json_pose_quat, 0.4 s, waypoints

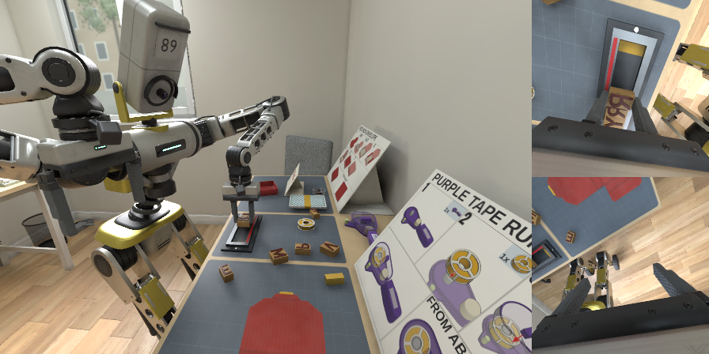R 263 -309 261, 0 0 -100, 0 -100 0, 110. L 291 78 47, 0 0 -100, -96 -27 0, 41. Base. Camera 658 -536 437, -39 86 -33, 91 40 -4
{"right": {"position": [0.263, -0.309, 0.261], "rotation": [0.000, -1.000, 0.000, 0.000], "gripper": 0.110}, "left": {"position": [0.291, 0.078, 0.047], "rotation": [0.000, 0.798, -0.603, 0.002], "gripper": 0.041}, "base": [0.000, 0.000, 0.000]}

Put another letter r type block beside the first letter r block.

{"right": {"position": [0.263, -0.310, 0.261]}, "left": {"position": [0.290, 0.080, 0.038], "gripper": 0.030}}
